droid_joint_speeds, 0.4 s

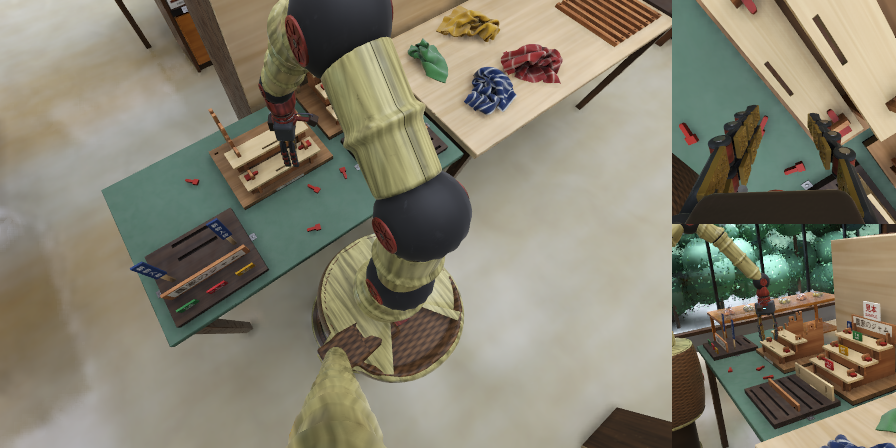R joints 4 10 39 93 0 37 -59, 558 -37 132, 1 0 -100, 81 -59 1, 57. Torso joints 248. Base. Camera 23 159 911, 29 -21 -93, -57 -82 0

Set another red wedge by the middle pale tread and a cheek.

[0.16, -0.10, 0.26, 0.31, 0.00, -0.46, 0.78, 0.71, 0.000, 0.000, 0.000, 0.000]
